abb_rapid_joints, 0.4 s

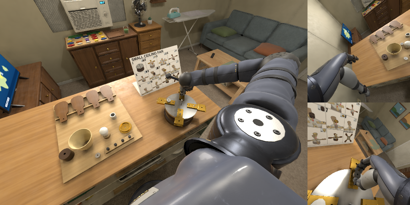R joints 81 87 -113 107 -142 67 -70, 413 -556 141, 0 0 -100, 38 -92 0, 20, tips 15 29 124, 24 64 125, 6 64 125, -10 40 64, -21 39 58. L joints 67 94 -38 138 86 -82 46, 380 331 432, 0 0 -100, -100 0 0, 96, tips 15 12 123, 21 -106 124, 4 -106 125, -13 -107 122, -28 -104 102. Torso joints 866. Base. Head -40 50. Camera 109 -49 714, 49 -41 -77, -64 -77 0
T_ROB_R: MoveAbsJ [81.4,86.6,-113.3,107.2,-142.1,67.0,-69.9], vmax, fine, tool0;
T_ROB_R: g_MoveTo 20.2;
T_ROB_R: Set_thumb [15.3,28.7,123.9];
T_ROB_R: Set_index [24.0,64.1,125.1];
T_ROB_R: Set_middle [6.3,63.5,124.8];
T_ROB_R: Set_ring [-10.0,40.5,64.1];
T_ROB_R: Set_little [-21.4,39.4,57.9];
T_ROB_L: MoveAbsJ [66.6,93.6,-37.9,138.1,85.9,-82.2,46.4], vmax, fine, tool0;
T_ROB_L: g_MoveTo 96.0;
T_ROB_L: Set_thumb [15.0,12.0,123.1];
T_ROB_L: Set_index [21.1,-105.7,124.2];
T_ROB_L: Set_middle [4.0,-106.2,125.3];
T_ROB_L: Set_ring [-12.5,-106.9,121.5];
T_ROB_L: Set_little [-28.1,-104.4,102.2];
Set_torso [865.7];
Set_base [0.0,0.0,0.0];
Set_head [-39.8,50.4];

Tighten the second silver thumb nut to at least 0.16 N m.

T_ROB_R: MoveAbsJ [83.3,76.1,-113.1,97.3,-125.1,85.0,-45.3], vmax, fine, tool0;
T_ROB_R: g_MoveTo 4.5;
T_ROB_R: Set_thumb [16.9,42.6,119.9];
T_ROB_R: Set_index [23.0,56.1,123.1];
T_ROB_R: Set_middle [6.3,55.5,122.8];
T_ROB_R: Set_ring [-9.9,40.2,59.4];
T_ROB_R: Set_little [-20.8,39.4,54.4];
T_ROB_L: MoveAbsJ [66.5,93.4,-37.9,138.1,85.7,-82.3,46.5], vmax, fine, tool0;
